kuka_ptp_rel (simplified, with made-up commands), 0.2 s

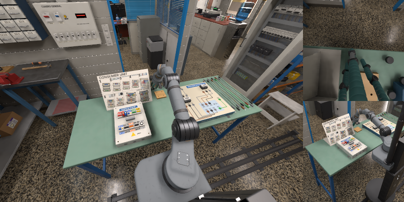R joints 31 -22 68 44 -1 55 -76, 814 -128 34, 40 11 -91, 67 -71 21, 50. Torso joints 763. Base. Camera 16 145 737, 65 -21 -73, -30 -95 0

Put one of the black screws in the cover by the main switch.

PTP_REL {A1 0.05, A2 -0.07, A3 -0.06, A4 0.10, A5 0.02, A6 -0.05, A7 0.03}
GRIP(17.3)
